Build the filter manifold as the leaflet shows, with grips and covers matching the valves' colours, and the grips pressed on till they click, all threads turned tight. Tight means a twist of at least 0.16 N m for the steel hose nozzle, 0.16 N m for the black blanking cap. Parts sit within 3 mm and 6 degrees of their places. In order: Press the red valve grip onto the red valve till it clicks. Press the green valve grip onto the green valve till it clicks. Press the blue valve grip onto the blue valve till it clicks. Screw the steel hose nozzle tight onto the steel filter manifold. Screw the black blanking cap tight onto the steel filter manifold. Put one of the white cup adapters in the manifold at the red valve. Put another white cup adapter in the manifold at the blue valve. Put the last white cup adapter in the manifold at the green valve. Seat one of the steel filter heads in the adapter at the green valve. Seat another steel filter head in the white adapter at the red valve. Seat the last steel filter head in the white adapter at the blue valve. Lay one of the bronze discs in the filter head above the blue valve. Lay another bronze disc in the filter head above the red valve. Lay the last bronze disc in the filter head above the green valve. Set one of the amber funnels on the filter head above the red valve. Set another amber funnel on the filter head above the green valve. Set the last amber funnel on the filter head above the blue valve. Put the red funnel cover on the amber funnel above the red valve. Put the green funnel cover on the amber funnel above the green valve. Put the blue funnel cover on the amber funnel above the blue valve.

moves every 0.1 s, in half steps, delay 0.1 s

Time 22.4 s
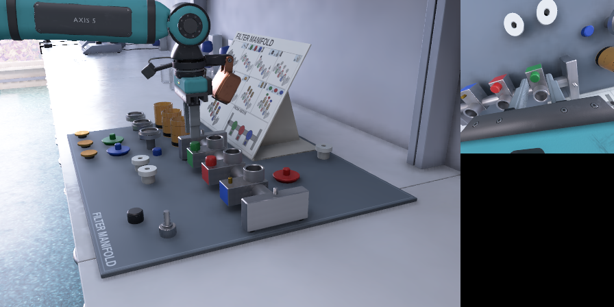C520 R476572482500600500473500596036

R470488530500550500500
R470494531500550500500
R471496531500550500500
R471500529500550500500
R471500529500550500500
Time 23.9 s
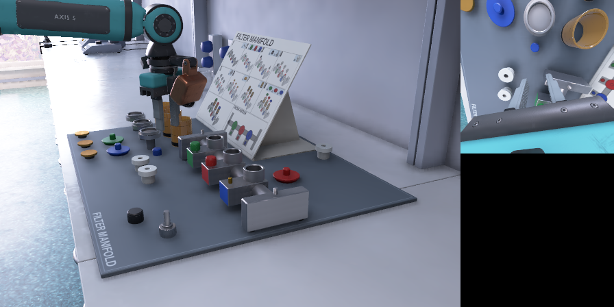C520 R459575500500600500571500570036

R469520528500552500500
R470522529500552500500
R470528530500550500500
R473534528500548500500
R474542522500542500500
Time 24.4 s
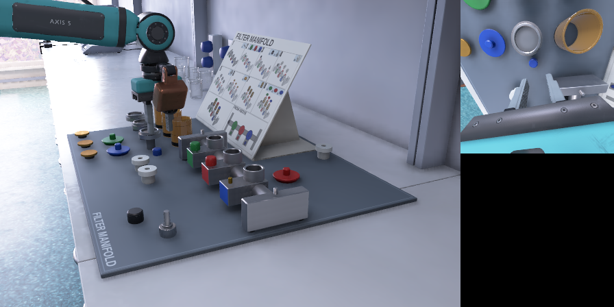C520 R453581506500600499591500542036

R478544519500534500500
R487534512
R492520506
R498506501502504499500
hold
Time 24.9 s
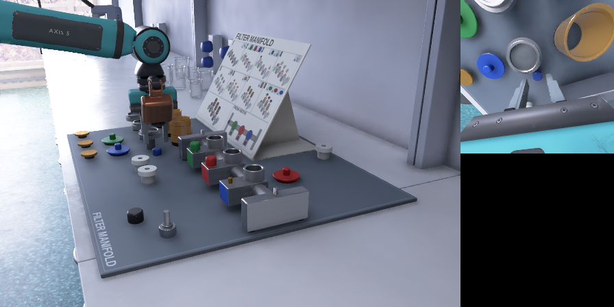C520 R451587509500600499596500528036

hold
R498498499500500500500
R498500499
R499510498
R499522496
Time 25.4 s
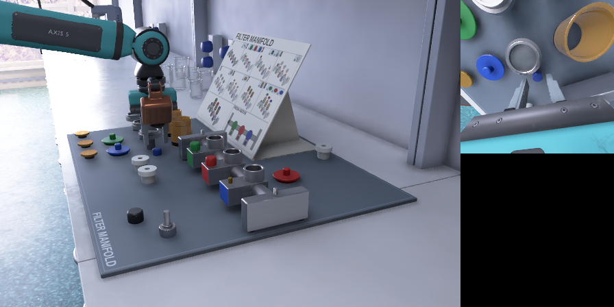C520 R451587509500600500596500527036

R499530496
R499532498
R500522500
R498512499
hold
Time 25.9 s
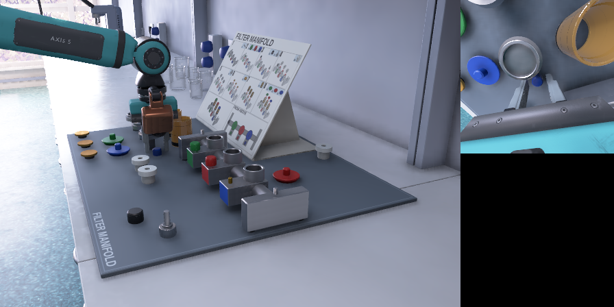C520 R451593508500600500596500527036

hold
R498498499500500500464
hold
hold
hold
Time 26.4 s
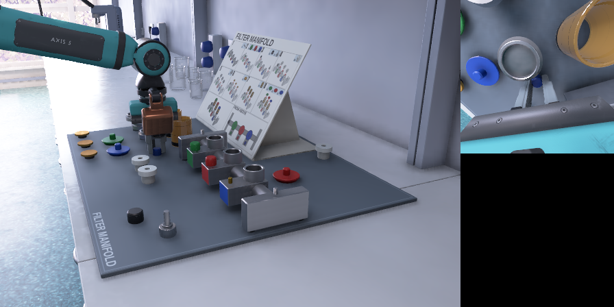C520 R451593508500600500596500527020

R498494499
R498482499
R498470499
R499470498
R499478498
hold
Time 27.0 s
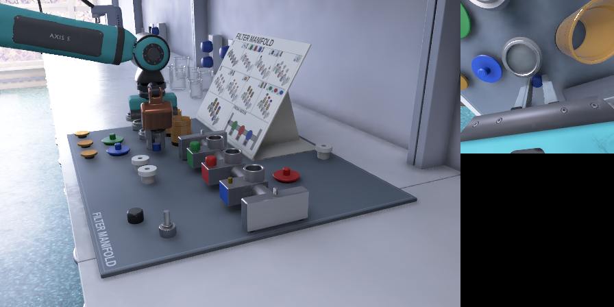C520 R451590508500600500596500527020

hold
hold
hold
R505468491500496500500
R512438479500490500500
R529414450500478500500
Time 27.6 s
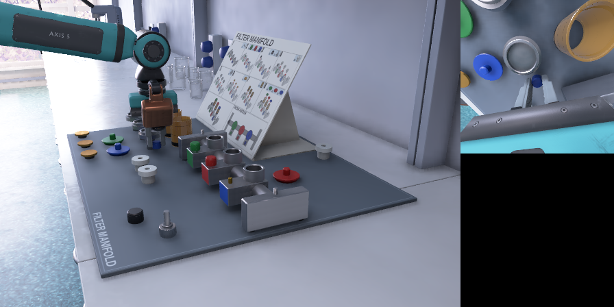C520 R452586507500600500596500529020

R544412423500466500500
R558424401500456500500
R567438389500450500500
R571454385500448500500
R571464384498448499500
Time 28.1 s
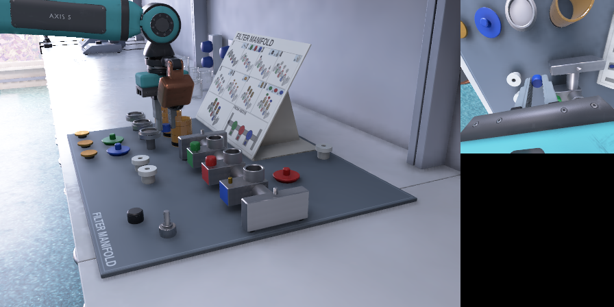C520 R464571487500600500582500558020

R571476384498448499500
R571482383498448499500
R569486382498448499500
R570492383499448499500
R570496382499448498500
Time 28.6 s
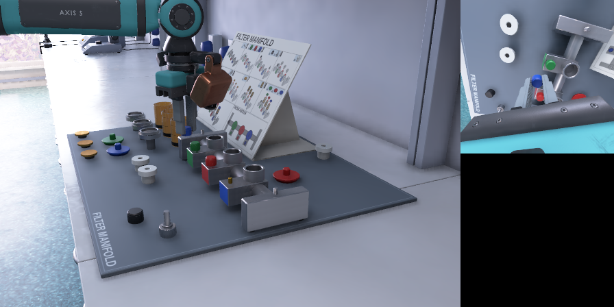C520 R477568467500600500559500580020

R570500383500448500500
R571504384500448500500
R570510385500448500500
R566518389499448498500
R561526399499454498500
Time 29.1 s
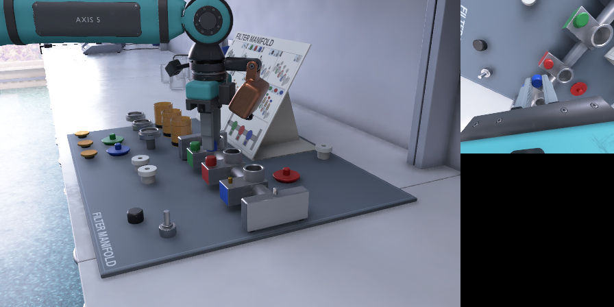C520 R493570442500600500524500597020

R543530425499466498500
R525532456498478500500
R511522480
hold
R500504498
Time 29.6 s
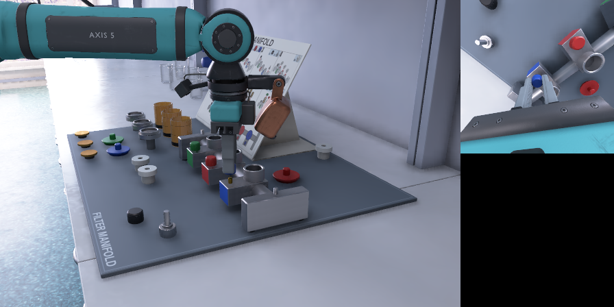C520 R498576434499600500511500599020

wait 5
R496496502
hold
hold
R496498502
R496502502
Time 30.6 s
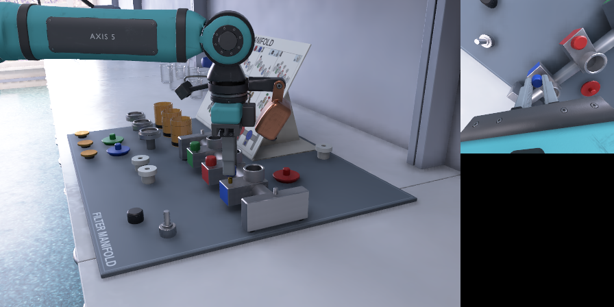C520 R497576434499600500511500599020

R496504502
R498506500500500498500
R498508500
R498512500
R496512500
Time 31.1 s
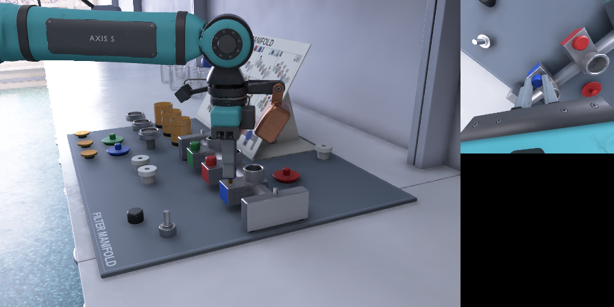C520 R497578434500600500511500599020

R496514500
R496512502
R498512502
R498512502
R498516502
R498520502
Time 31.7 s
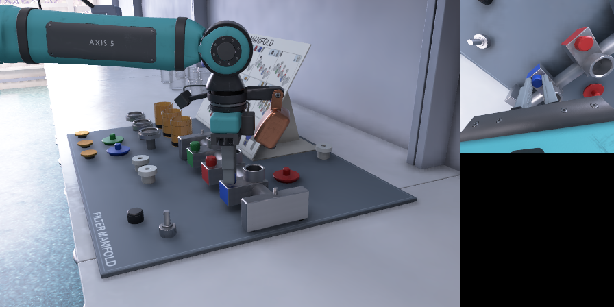C520 R497580434501600500511500599020

R498522502
R498524502
hold
R496518502
R496512502
R496508502
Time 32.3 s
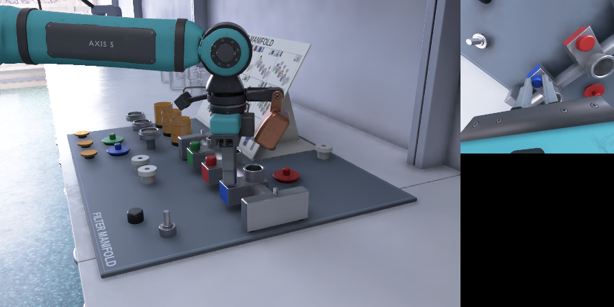C520 R497580434501600499511501599020

R496502502
R496498502
R496496502
hold
hold
R496496502502500500510
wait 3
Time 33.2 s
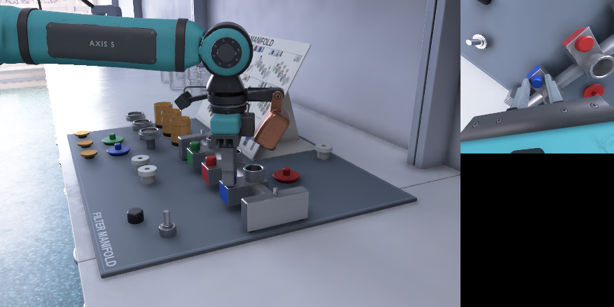C520 R497580434500600500511500599030

R498494500
R498476500
R494454499
R483444490500492500500
R467446476498484500511
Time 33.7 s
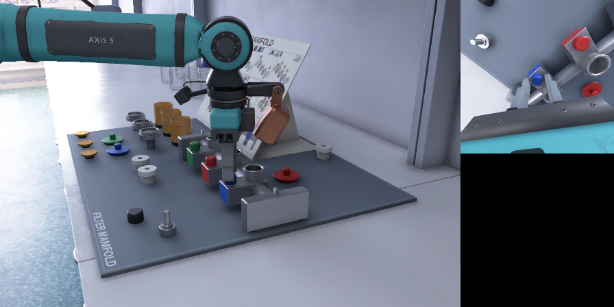C520 R497576434500600500511500599030

R447466459498472500500
R433484445500462500500
R421502436500456500500
R418516433500454500500
R415530432500454500500
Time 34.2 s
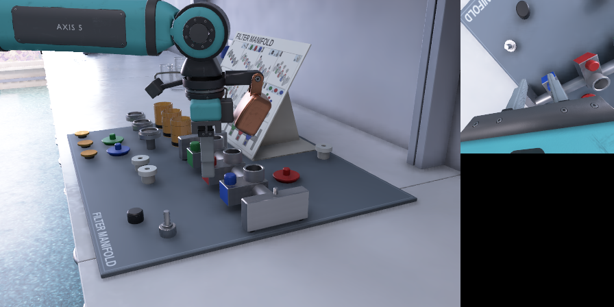C520 R485573423500600500487500599041

R416540432500454500500
R426548440500460500500
R442550454498468499500
R463538473
R480522486499490502500
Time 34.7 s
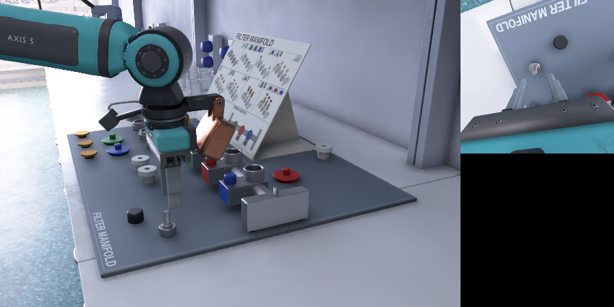C520 R472582413500600500462500593041

hold
R496498500500498500500
R497496501
hold
R497498501
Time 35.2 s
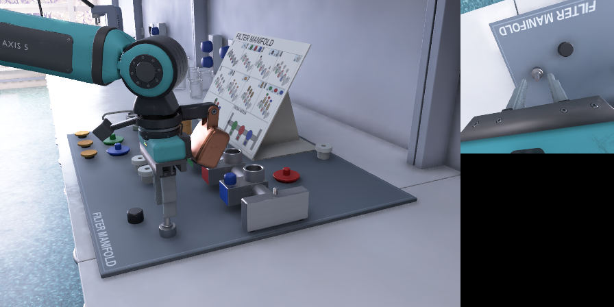C520 R471583412500600500460500592041

R497518501
R497538501
R497554501
R497556501
R497540501
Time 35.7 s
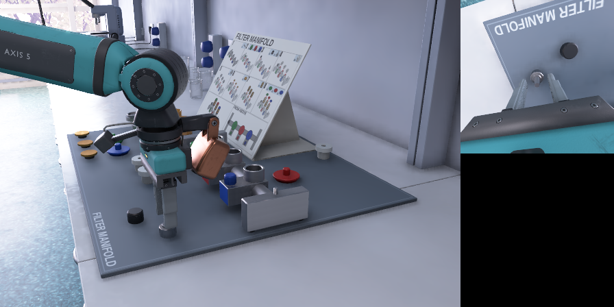C520 R471590412500600500460500592041

R497522501
hold
hold
R497498501500500500460
R497498501500500500460
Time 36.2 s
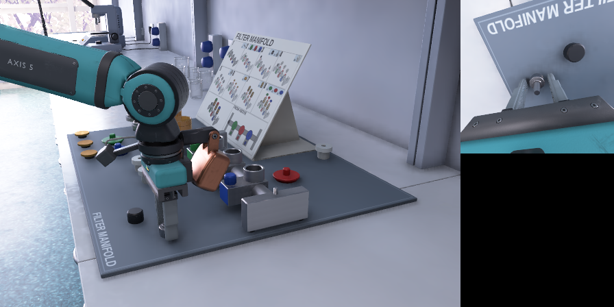C520 R471594412500600500460500592029

R497498501500500500460
hold
R497496501
R497480501
R497464501
R497462501
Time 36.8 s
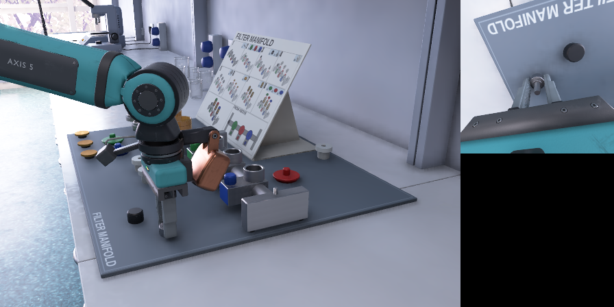C520 R471591412500600500460500592027

R497472501
hold
hold
hold
R514470504
R532444507
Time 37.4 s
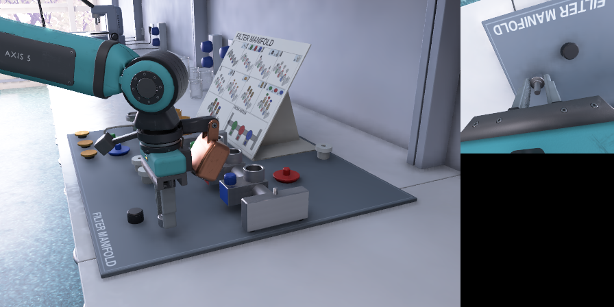C520 R471588412500600500460500592027

R564424513
R593422516
R616432520
R630442521
R636454524
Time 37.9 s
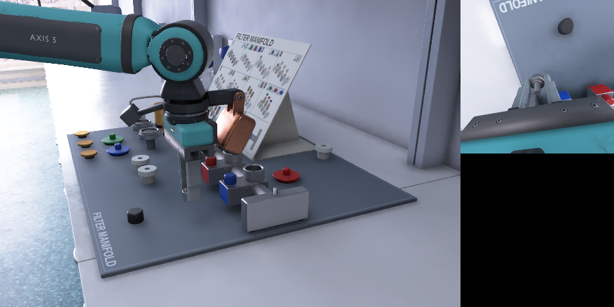C520 R486576414500600500460500592027

R638464525
R631480524
R618496520
R585514515
R549524508
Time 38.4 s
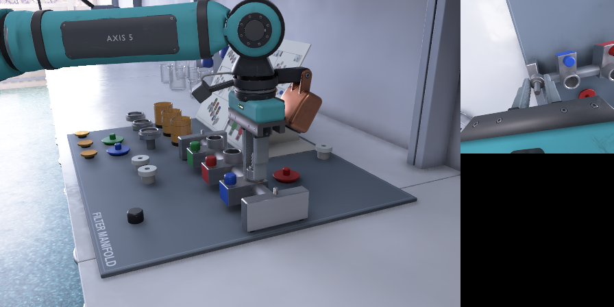C520 R514572419500600500460500592027

R520520504
hold
hold
hold
hold
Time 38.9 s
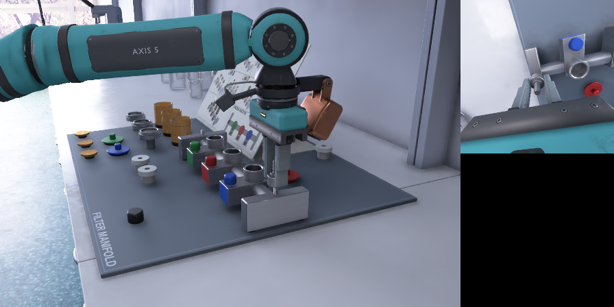C520 R517575419500600500460500592027

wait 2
R498500499
R498502499
R498506499
R497508501
R497508501
